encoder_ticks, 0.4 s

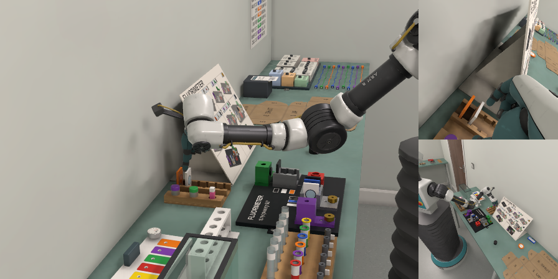R joints 29 29 66 -18 -100 107, 441 -593 95, 13 -18 -98, -53 -85 8, 33, tips 15 14 124, 15 79 125, 6 43 74, -10 41 66, -22 39 60. Torso joints 428. Base. Camera 959 752 670, -38 -86 -34, -91 41 -3
2377,2381,2803,1841,909,3264,33,15,14,124,15,79,125,6,43,74,-10,41,66,-22,39,60,428,0,0,2048

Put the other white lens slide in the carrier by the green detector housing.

2386,2414,2751,1855,922,3349,33,15,13,124,15,80,125,6,44,74,-10,41,65,-21,39,60,428,0,0,2048
